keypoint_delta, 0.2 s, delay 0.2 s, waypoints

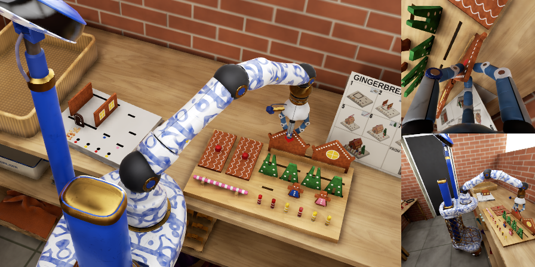R 351 1278 1256, 0 100 1, 34 -1 94, 21, tips 0 -17 147, 16 10 146, -16 10 146. Base. Camera 2216, 2 72 70, 100 -3 0

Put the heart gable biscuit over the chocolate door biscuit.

R501500500499499507494499493t500505500i498498500m504498500 B500500500
